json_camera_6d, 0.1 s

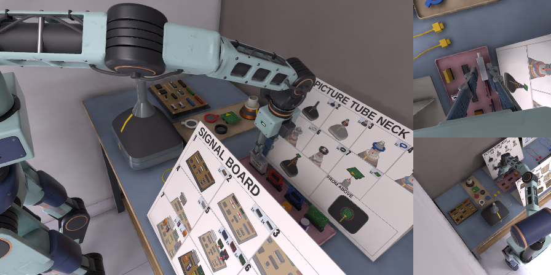R 166 44 807, -11 63 77, 84 -36 41, 25. Base. Camera 624, 6 -76 -64
{"arm": {"position": [0.166, 0.044, 0.807], "rotation": [-0.538, -0.687, 0.489, 0.836, -0.363, 0.411], "gripper": 0.025}, "base": [0.000, 0.000, 0.000]}

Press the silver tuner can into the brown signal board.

{"arm": {"position": [0.166, 0.051, 0.814], "rotation": [-0.538, -0.686, 0.489, 0.836, -0.364, 0.410], "gripper": 0.025}, "base": [0.000, 0.000, 0.000]}
